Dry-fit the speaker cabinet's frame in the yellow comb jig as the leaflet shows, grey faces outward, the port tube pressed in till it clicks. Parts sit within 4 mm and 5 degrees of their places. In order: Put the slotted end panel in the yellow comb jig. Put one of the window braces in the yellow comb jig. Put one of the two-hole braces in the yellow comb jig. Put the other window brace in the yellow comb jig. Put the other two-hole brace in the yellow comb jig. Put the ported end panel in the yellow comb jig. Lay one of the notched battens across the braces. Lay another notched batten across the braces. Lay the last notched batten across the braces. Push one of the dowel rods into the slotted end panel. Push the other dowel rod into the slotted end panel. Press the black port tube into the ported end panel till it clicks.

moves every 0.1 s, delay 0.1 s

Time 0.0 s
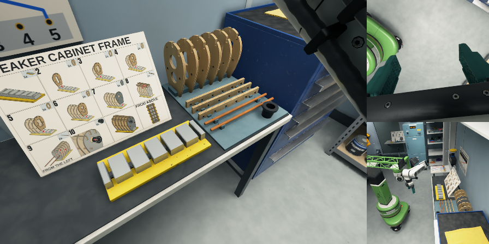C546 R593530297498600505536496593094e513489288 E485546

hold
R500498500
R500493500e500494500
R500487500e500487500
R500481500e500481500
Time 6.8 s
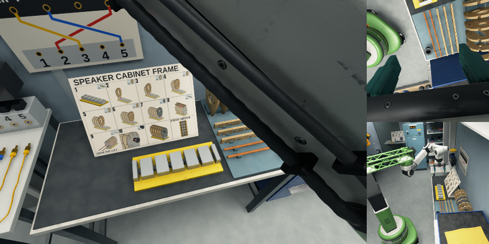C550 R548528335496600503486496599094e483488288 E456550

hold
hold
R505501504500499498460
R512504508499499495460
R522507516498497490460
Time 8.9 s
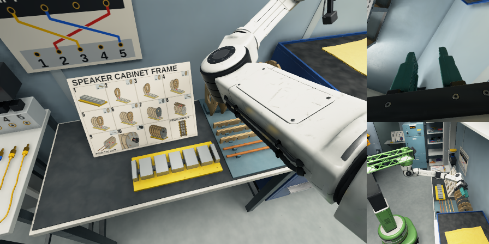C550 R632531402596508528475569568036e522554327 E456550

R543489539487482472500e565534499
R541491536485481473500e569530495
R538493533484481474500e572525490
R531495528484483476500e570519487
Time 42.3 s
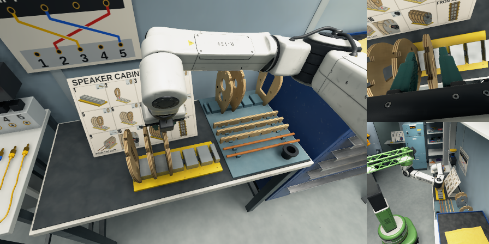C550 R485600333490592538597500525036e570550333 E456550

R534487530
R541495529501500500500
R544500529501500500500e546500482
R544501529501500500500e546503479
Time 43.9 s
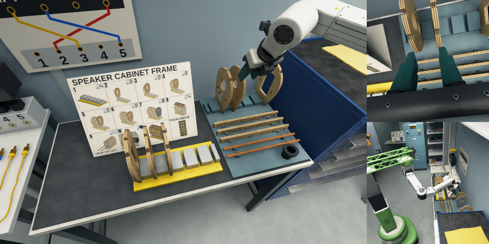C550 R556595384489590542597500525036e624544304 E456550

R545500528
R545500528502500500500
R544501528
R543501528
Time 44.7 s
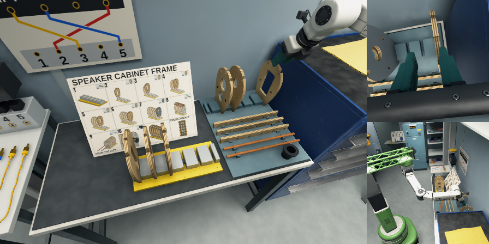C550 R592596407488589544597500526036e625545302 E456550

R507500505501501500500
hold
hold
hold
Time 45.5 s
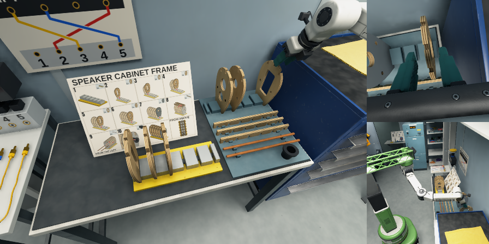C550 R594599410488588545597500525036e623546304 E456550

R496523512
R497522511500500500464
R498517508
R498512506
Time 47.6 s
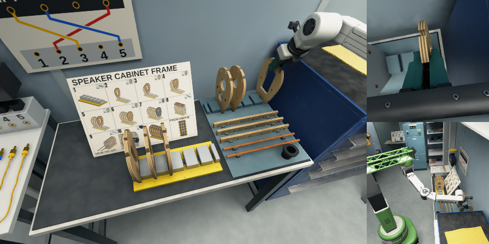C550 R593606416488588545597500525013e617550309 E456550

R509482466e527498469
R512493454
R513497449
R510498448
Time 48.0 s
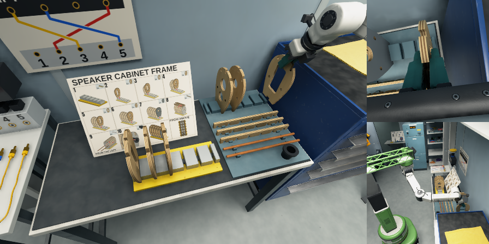C550 R596598403489588546597500525013e628548298 E456550

R507498448
R496499450
R482500454
R468500461
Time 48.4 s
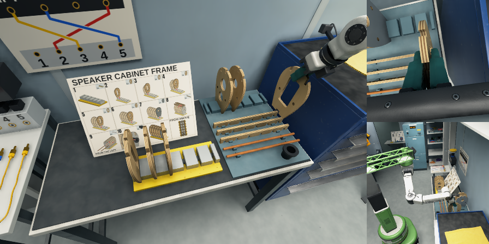C550 R599597382489588545597500525013e638549279 E456550

R458501469
R452501476
R450501478
R451501479
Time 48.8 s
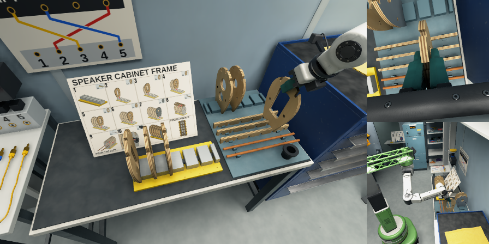C550 R582598367489589545597500525013e639549275 E456550

R451501479
R451501479e489507522
R451500479e485509526
R451500479
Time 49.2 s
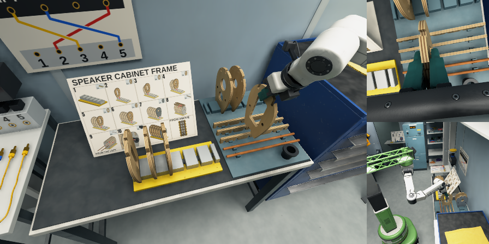C550 R562599358489589545597500525013e636551284 E456550

R451501479
R451501479
R451501479
R451501478
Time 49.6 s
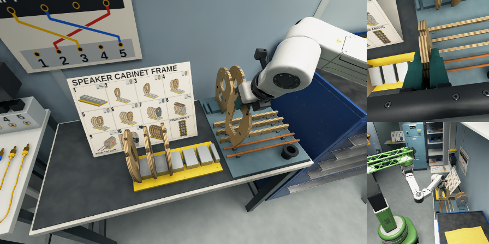C550 R541599349489588545597499525013e626554297 E456550

R451500478
R451500479
R451501479
R453501479
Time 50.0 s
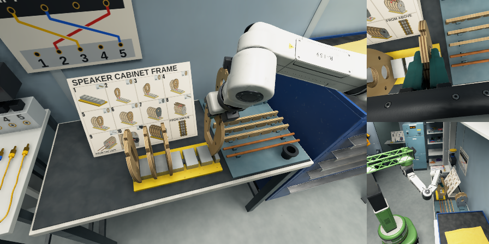C550 R520599340489588545597499525013e609557314 E456550

R457501481e452497529
R465501485e460489524
R476500489500499501500e473493514
R487499494e486498506
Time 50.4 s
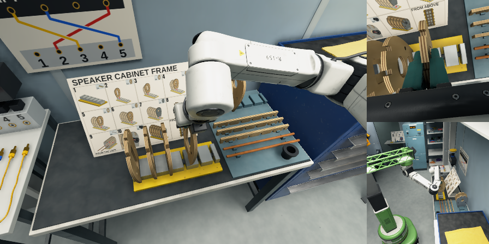C550 R502600332489588546597499524013e588557326 E456550

R495499498
hold
hold
hold
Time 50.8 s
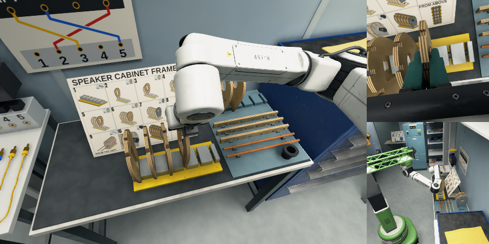C550 R498600330488588545597500525013e584557327 E456550

hold
hold
R501500499
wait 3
R501503499500500499500
R502507499
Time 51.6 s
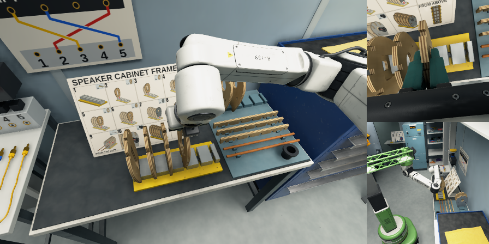C550 R498600330488588545597500525013e585557327 E456550

R502509499
R501510500
R500513500
R500515500
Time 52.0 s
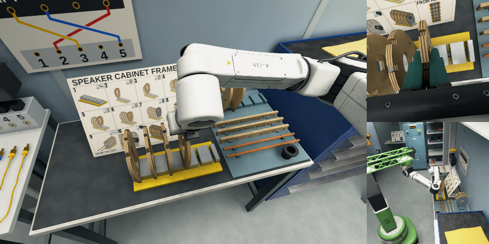C550 R499605330488588545597500525013e585558326 E456550

R501513500
R501509499
R500505499
hold
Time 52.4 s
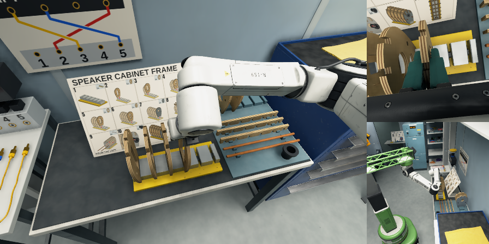C550 R499610330488588546597500525013e586561325 E456550

hold
hold
R500499500
hold
hold
hold
R500500500500500500523
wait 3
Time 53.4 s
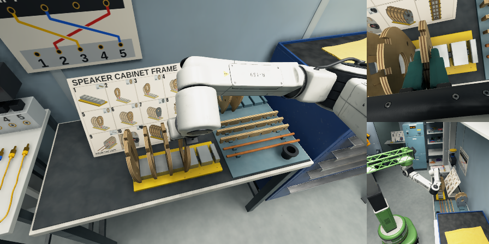C550 R499610330488588545597500525013e586561325 E456550

hold
hold
hold
hold
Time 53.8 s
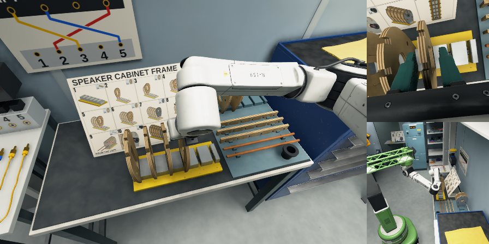C550 R499610330489588545597500525036e586561325 E456550

hold
hold
R500495502
R499488506
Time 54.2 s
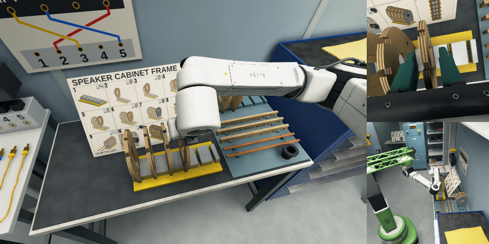C550 R499610330489588545597500525036e586561325 E456550

R497477512
R497469519
R504470527499500500500
R513476533
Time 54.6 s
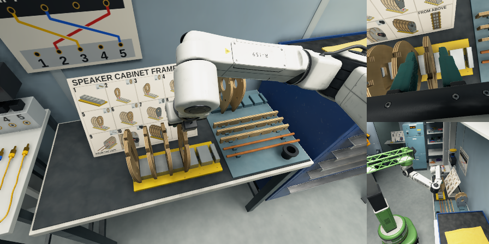C550 R498599336489588545597499525036e585556327 E456550

R523486538499500500500
R529496539499500500500
R532501540499500500500
R532501540499500500500
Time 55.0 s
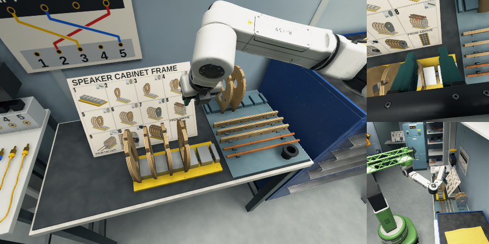C550 R508595352489589543597500525036e595550325 E456550

R532501540499500500500
R533501540499500500500
R533501540499500500500
R533501540499500499500
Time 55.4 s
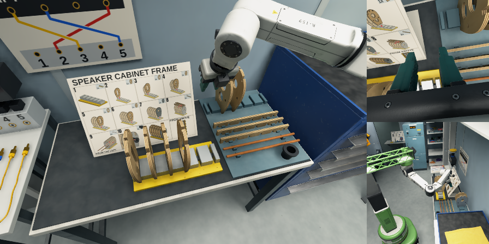C550 R522595370489590541597500525036e605549319 E456550

R532501539499500499500
R532501539499500500500
R530501537499501500500
R527501532499501500500
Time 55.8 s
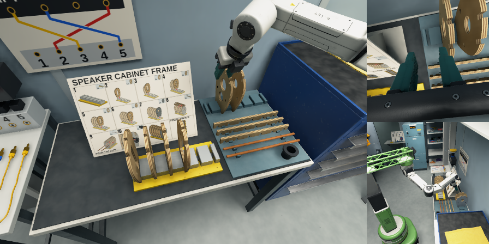C550 R535596387490591539597500525036e609548317 E456550

R519501523
R512500514
R505500507
hold
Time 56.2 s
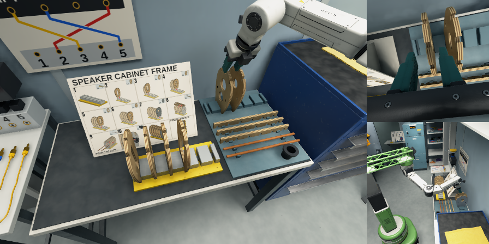C550 R542596396490592539597500525036e609547317 E456550

hold
hold
R500504501
R499509504
R498516507
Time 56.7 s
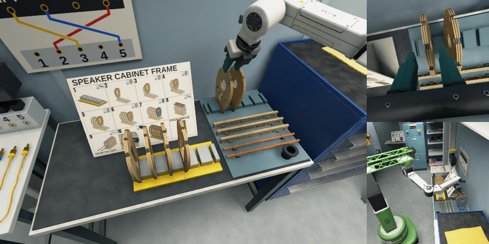C550 R542597397490592539597500525036e609547317 E456550

R497521508
R497524509
R497522509500500500464
R498518507
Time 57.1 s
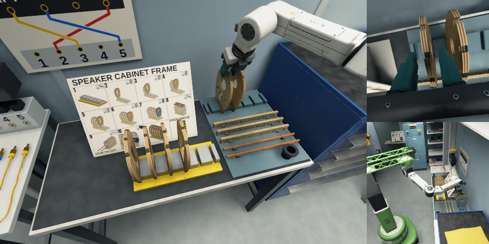C550 R541605400490592539597500525036e606551318 E456550

R499512505
R500506502
hold
hold
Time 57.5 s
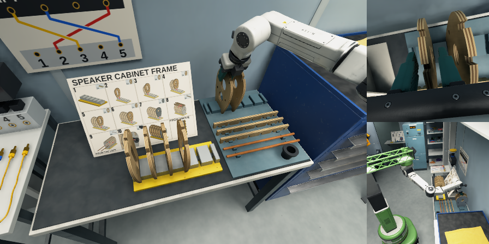C550 R541611402490592539597500525030e603554319 E456550

hold
hold
hold
hold
R500493500
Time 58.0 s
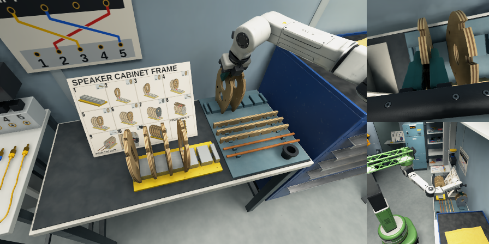C550 R541611402490592539597500525013e603554319 E456550

R500484500
R501474495e505490500
R503469487e511489496
R508476471
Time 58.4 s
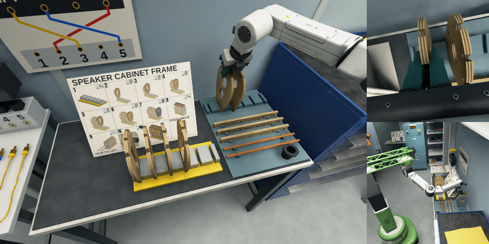C550 R541605402490592539597500525013e604551319 E456550

R511489456
R513496449
R512497447
R508498446
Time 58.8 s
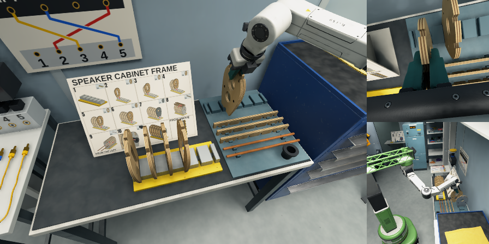C550 R545599385490591539597500525013e616550310 E456550

R501499446
R488500448
R476501452
R465502459
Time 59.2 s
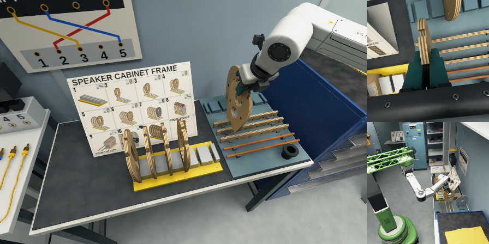C550 R546598363490591539597500525013e624551301 E456550

R458502464e477509522
R455503467
R455503467
R457502469499499500500
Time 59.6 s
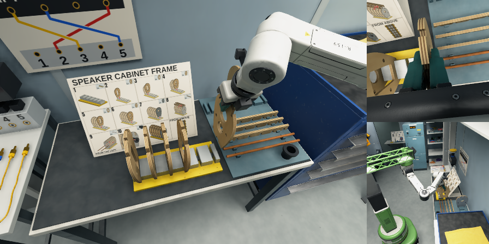C550 R529599346490592539597500525013e616554308 E456550

R462502472
R472501479
R482501487
R492500494
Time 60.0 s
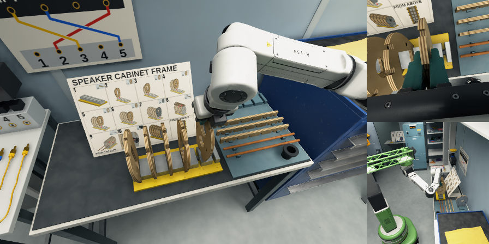C550 R514600335490592538597500525013e602557319 E456550

hold
hold
hold
R500502500
R500506499
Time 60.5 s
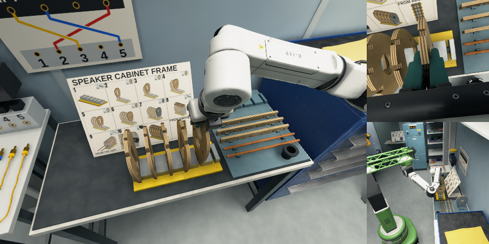C550 R512601333490592538597500525013e599558320 E456550

R500509499
R500510500
R500512500
R500515500
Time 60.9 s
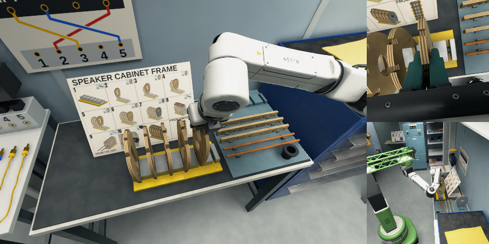C550 R512604333490592538597500525013e599559319 E456550

R500513500
R500510499
hold
R500501500
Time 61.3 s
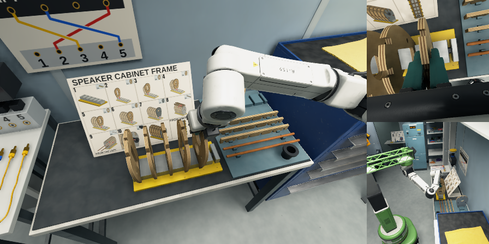C550 R512610333490592538597500525013e600562318 E456550

hold
hold
R500500499500500500523
hold
hold
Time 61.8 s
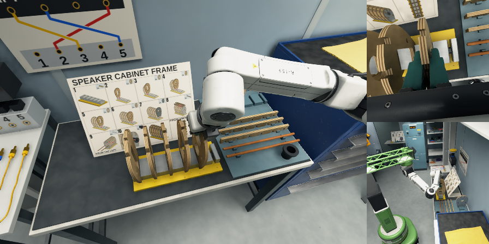C550 R512610333490592539597500525013e600562318 E456550

R500500500
hold
hold
hold
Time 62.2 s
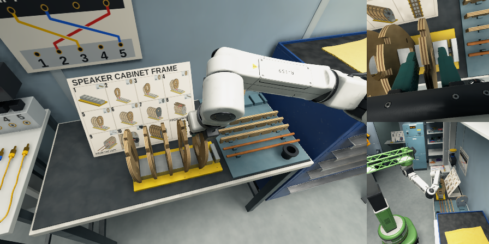C550 R512610333490592538597500525036e600562318 E456550

hold
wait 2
R500494503
R499487506
R497477512
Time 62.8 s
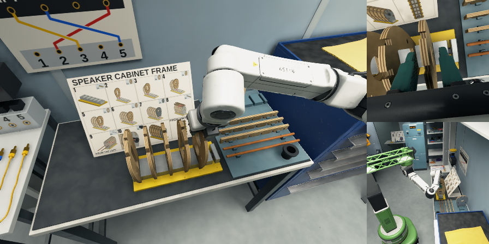C550 R512609334490592538597500525036e600562318 E456550

R497469519
R504469527
R513476533
R523487538
